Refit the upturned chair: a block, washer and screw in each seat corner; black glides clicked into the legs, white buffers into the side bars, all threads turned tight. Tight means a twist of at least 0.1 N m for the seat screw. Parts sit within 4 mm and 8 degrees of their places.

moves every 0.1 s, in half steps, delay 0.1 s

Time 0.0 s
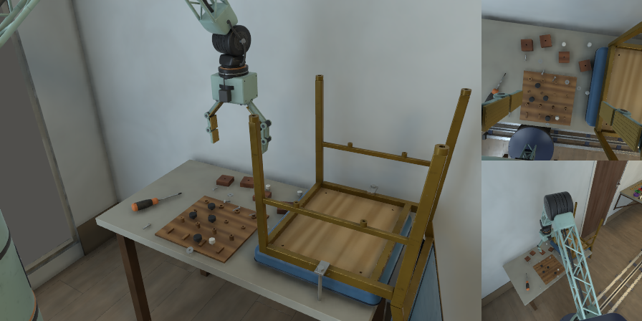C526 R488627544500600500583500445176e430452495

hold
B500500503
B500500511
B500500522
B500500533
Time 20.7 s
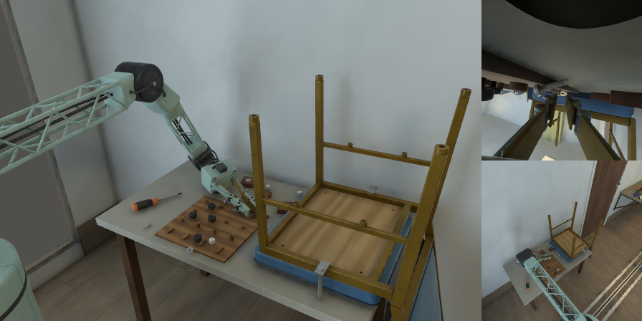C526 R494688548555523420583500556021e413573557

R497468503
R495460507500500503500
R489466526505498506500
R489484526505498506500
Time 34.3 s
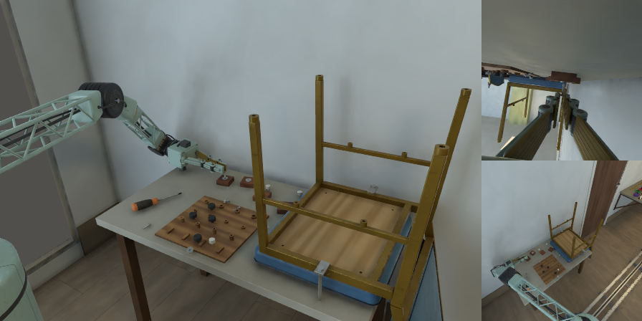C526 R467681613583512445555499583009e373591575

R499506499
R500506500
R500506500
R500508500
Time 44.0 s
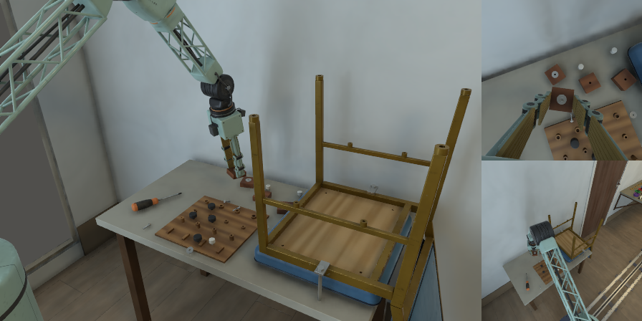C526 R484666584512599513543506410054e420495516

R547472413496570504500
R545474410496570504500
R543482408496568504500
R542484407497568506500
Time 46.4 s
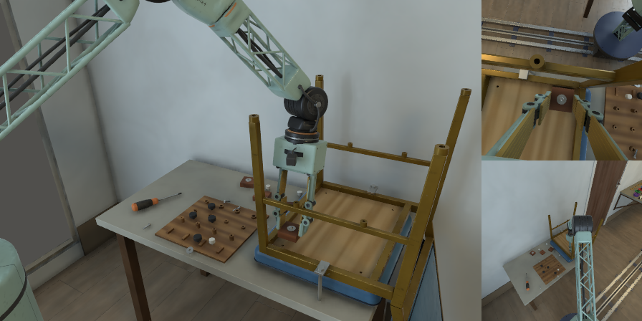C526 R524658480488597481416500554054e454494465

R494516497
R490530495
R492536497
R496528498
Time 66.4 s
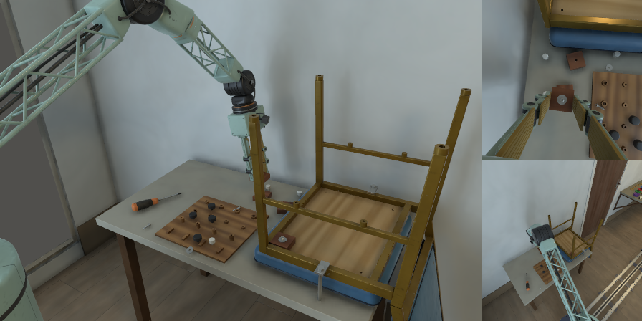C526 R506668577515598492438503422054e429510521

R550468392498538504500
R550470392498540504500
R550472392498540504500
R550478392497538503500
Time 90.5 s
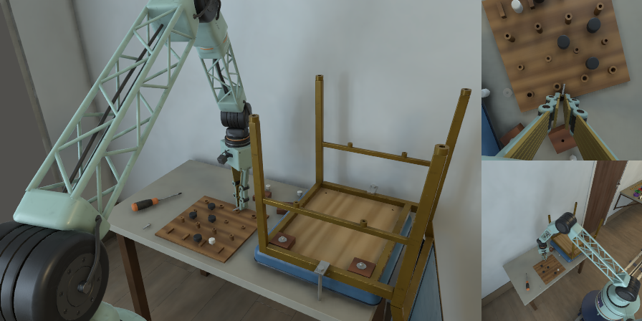C526 R488689558500600500446500584009e466509493

R500480503
R500468503
R503462503499502499500
R515462502491510490500
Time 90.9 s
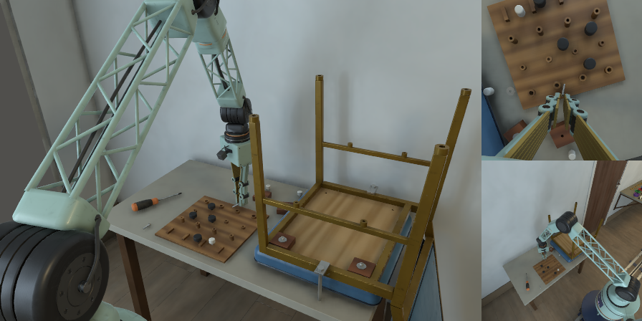C526 R488684559500600500447500585009e466506492

R530472503482520478500
R541484503477526469500
R551488502475530464500
R557490502475534455500
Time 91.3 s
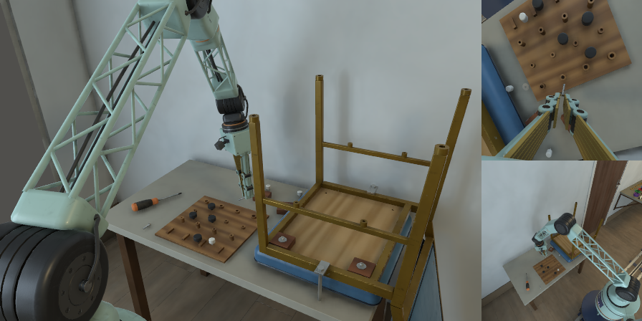C526 R495678559514598486462518591009e461507493

R562490502474538445500
R561490501478536438500
R557496499481534433500
R551496496489530429500
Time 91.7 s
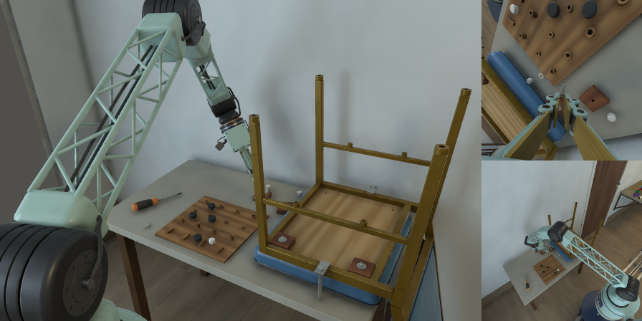C526 R508676559541584463499541591009e455523504

R545504496492526426500
R539506492496522425500
R536512492497518423500
R533512489500514424500
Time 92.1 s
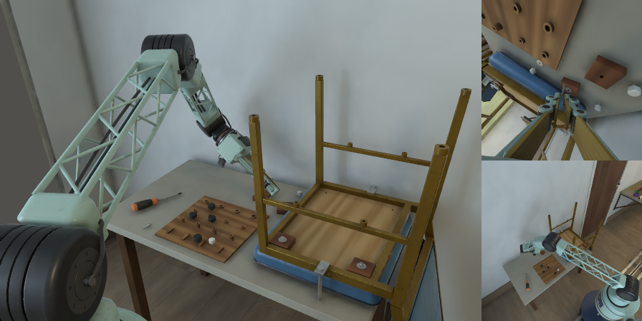C526 R517676558566555449538534586009e448547514

R529516490503508424500
R523514490504504434500
R516514491502500446500
R509506492500498465500
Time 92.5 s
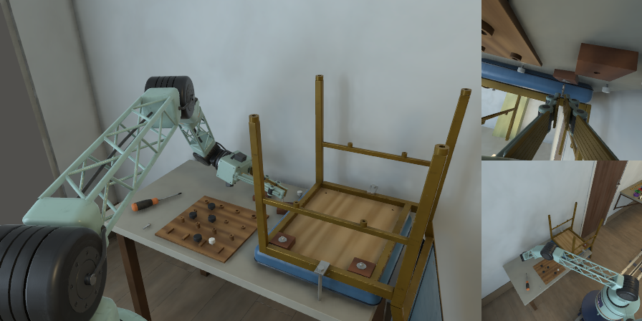C526 R523679556580521444555508583009e444575519

hold
R500502500499498493500
R500502500
hold
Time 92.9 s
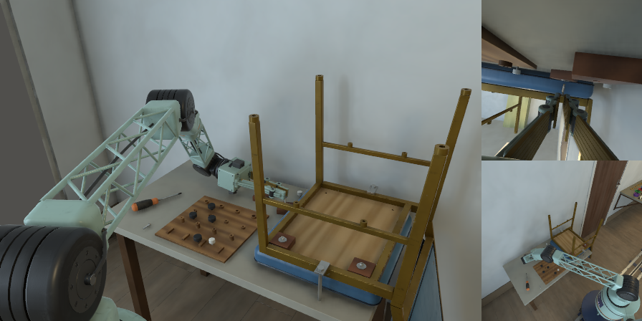C526 R523679556583512445555502583009e443585520

R501502499499500501500
R501510501497500503500
R503510500
R500510500
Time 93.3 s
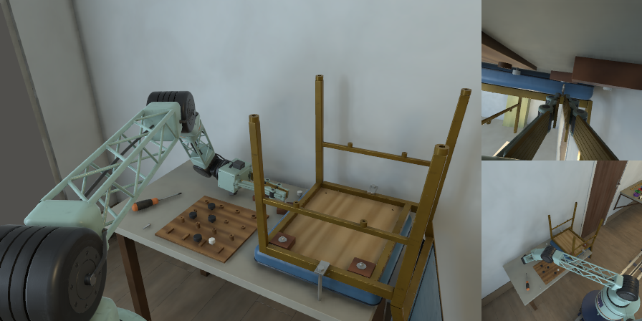C526 R524680556582512445555503583009e443586520

R500508500
R500506500
R500504500
R500506500
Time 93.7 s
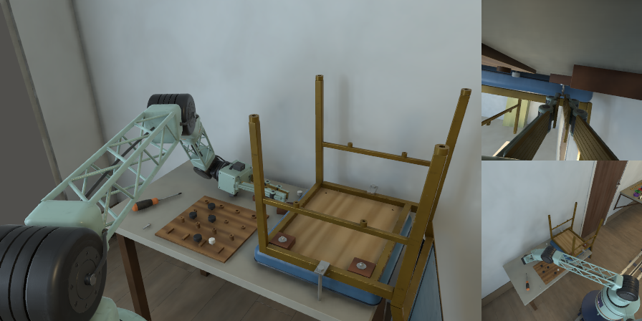C526 R524682556582512445555503583009e443588520

R500508500
R500508500
R500508500
R500508500
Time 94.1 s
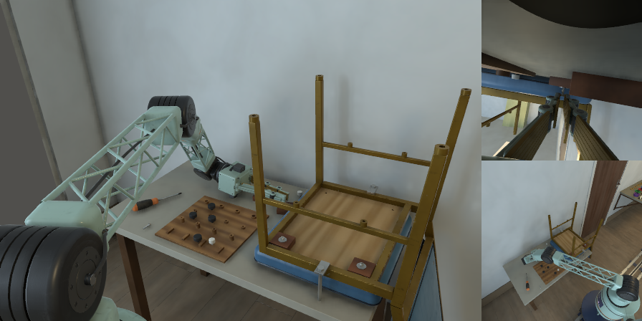C526 R524684556582512445555504583009e443590520

R500506500
hold
hold
R500500500500500500512
hold
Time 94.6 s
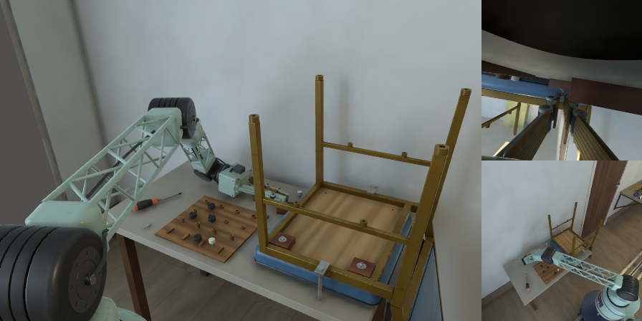C526 R524685556582512445555503583009e443591520

hold
hold
hold
hold
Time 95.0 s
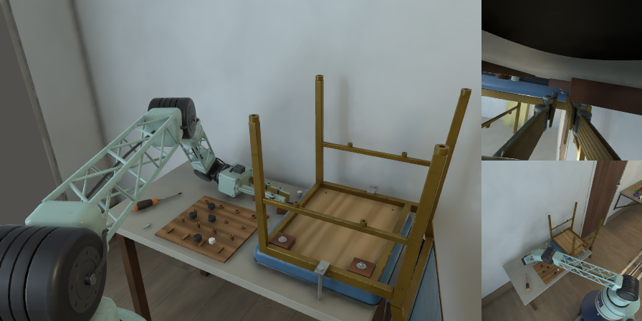C526 R524685556582512445555504583021e443591520

R500484500
R500464500503500500540
R504446504516506499540
R508442509530514497540
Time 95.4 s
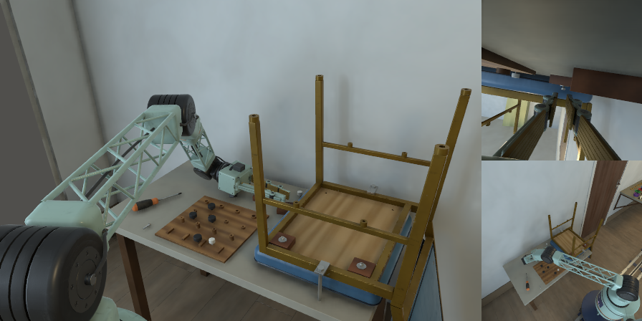C526 R524681556583512445555503583021e443587520

R509450510544522495539
R509464510556526492500
R507478507560526488500
R503488503561524487500
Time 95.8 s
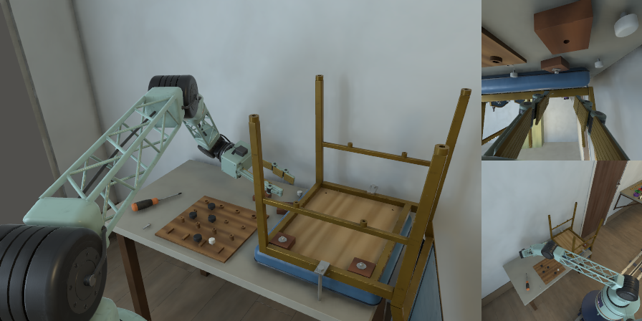C526 R525671557577523441564480575063e447573518

R497496503561524487500
R496496501560526488500
R496498498560530488500
R496498498558532490500
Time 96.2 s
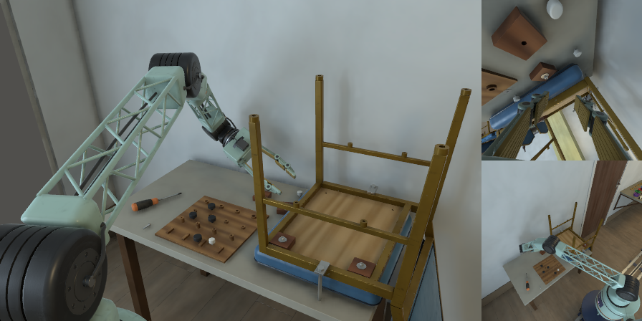C526 R525669558570543442570444544067e450557516

R493500498557532491500
R493504498557534491500
R492502497557538494500
R493502498555540495500
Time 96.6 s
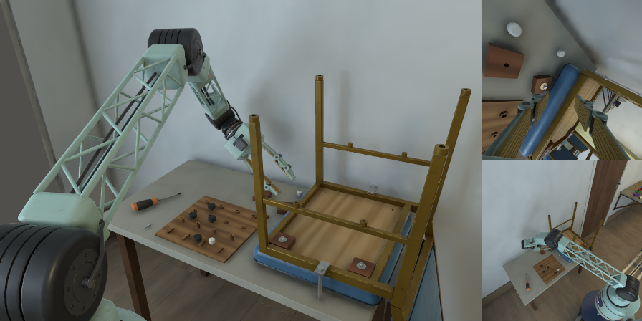C526 R524669558562561451567426493067e453542511

R494502497554542497500
R494506497552542498500
R496506496550544501500
R497506497549546503500
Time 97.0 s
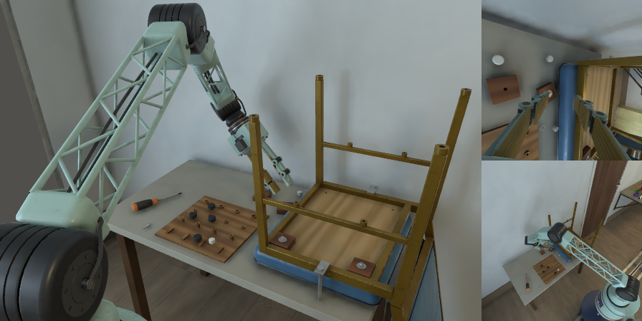C526 R523671557552576461553436445067e458527505

R500508494548550505500
R499508493545550505500
R503512494544550506500
R506514495544552509500
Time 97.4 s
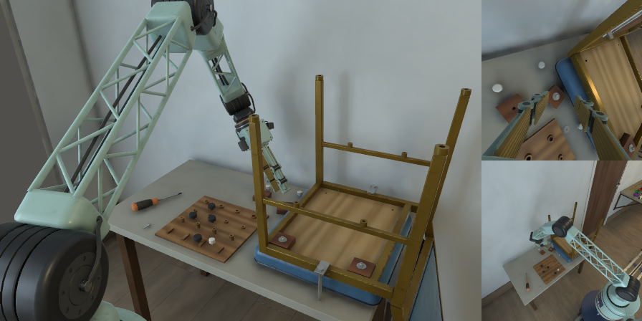C526 R522672556540588474526462411067e464515497

R510518491541554512500
R513520491536552513500
R514518492529542514500
R513516493521530511500
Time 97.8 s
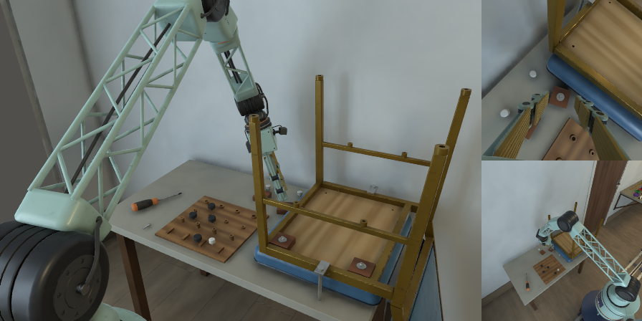C526 R524676554528595488489491401067e472508490

R509508495511516506500
hold
R500500500
hold
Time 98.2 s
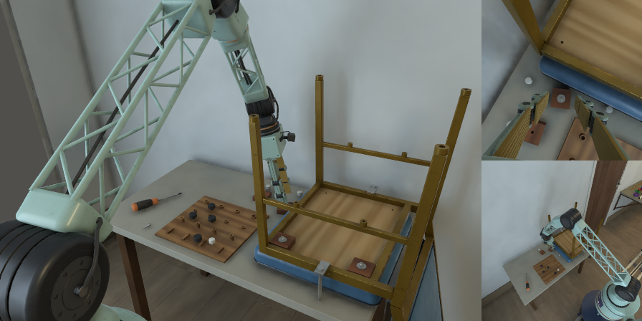C526 R526678553522597494475500403067e477506487

hold
hold
R500516500500498500500
R500532500
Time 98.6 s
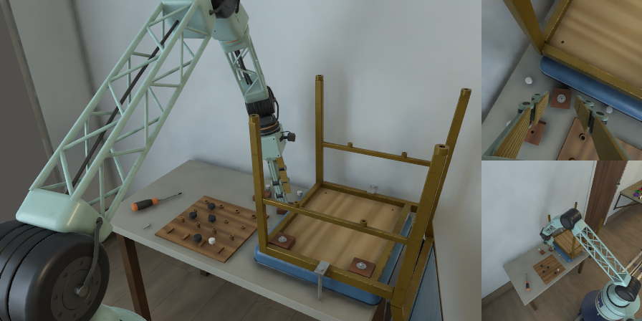C526 R526678554522597494475500403067e477506488

R500542500500498500500
R500538500
R499528501
R500516500
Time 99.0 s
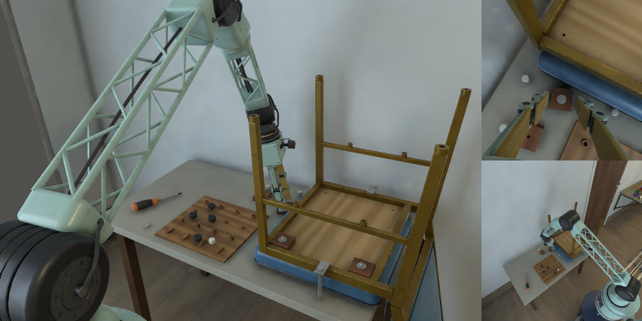C526 R526686554522597494476499403067e478512490

R499508499
hold
hold
hold
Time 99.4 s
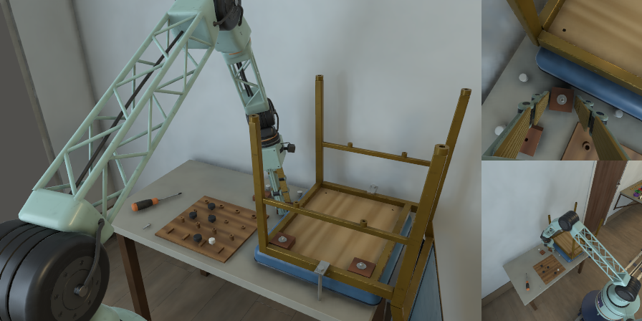C526 R525689553522597494476500403067e478513491

R500500500500500500481
hold
hold
hold
hold
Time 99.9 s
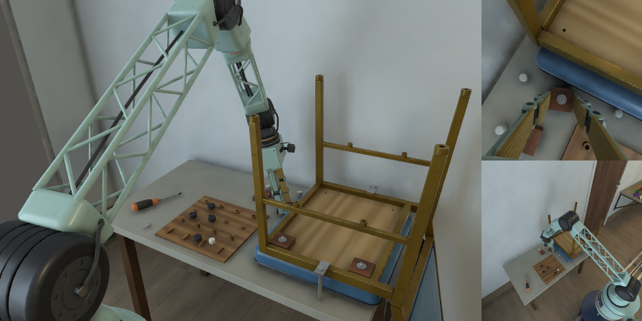C526 R525688553522597494476500403055e478513491

hold
hold
R500500500500500500492
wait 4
R500480500
R500456500500498500500
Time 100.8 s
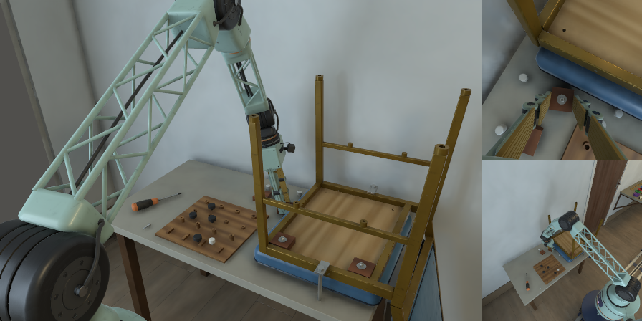C526 R525688553522597494476500403054e478513491

R500422500500490500500
R503402500499480499500
R509400495497470497500
R522414491496462496500
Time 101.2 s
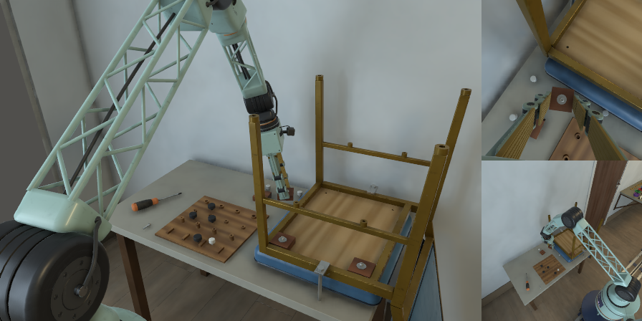C526 R526670553523597498487501401054e476502485

R556436475494456497500
R588454460494454500500
R608474452497456503500
R614484449497458503500
